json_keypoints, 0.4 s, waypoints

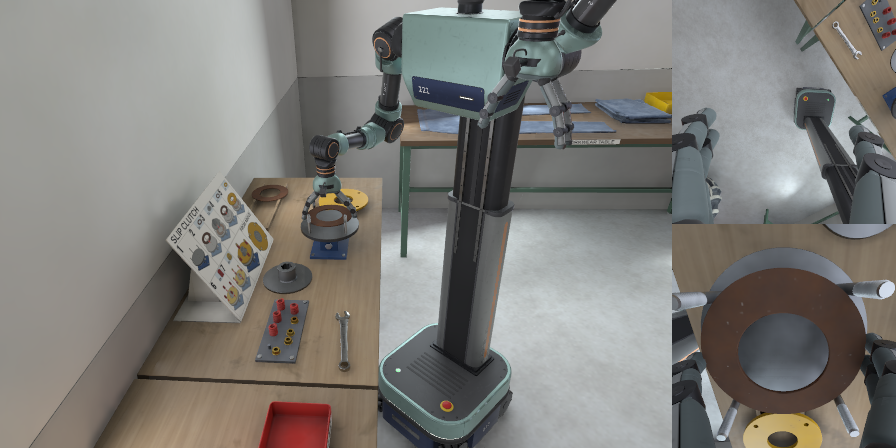R 313 -292 965, -1 0 -100, 67 -74 -1, 126, tips 0 -83 140, 12 81 142, -12 81 142. L 410 363 1426, 0 0 -100, 0 -100 0, 126, tips 0 75 145, 12 -74 147, -12 -74 147. Base. Camera 1160 732 1699, -56 -66 -50, -74 67 -4
{"right": {"points": [313.4, -292.7, 1084.9, 263.6, -238.3, 965.4, 361.8, -346.4, 964.5], "thumb": [0.0, -83.4, 140.2], "index": [11.5, 81.1, 142.1], "middle": [-11.5, 81.1, 142.4]}, "left": {"points": [410.5, 363.0, 1546.4, 410.5, 289.7, 1426.5, 410.5, 435.8, 1426.2], "thumb": [0.0, 75.1, 145.4], "index": [11.5, -74.1, 146.5], "middle": [-11.5, -74.1, 146.5]}, "base": [0.0, 0.0, 0.000]}

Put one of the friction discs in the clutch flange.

{"right": {"points": [313.0, -292.4, 1062.6, 263.4, -238.0, 943.0, 361.8, -346.0, 942.3], "thumb": [0.0, -77.8, 142.7], "index": [11.5, 77.2, 144.0], "middle": [-11.5, 77.2, 144.0]}, "left": {"points": [410.7, 363.1, 1546.3, 410.6, 289.8, 1426.5, 410.6, 435.9, 1426.2]}, "base": [0.0, 0.1, 0.000]}
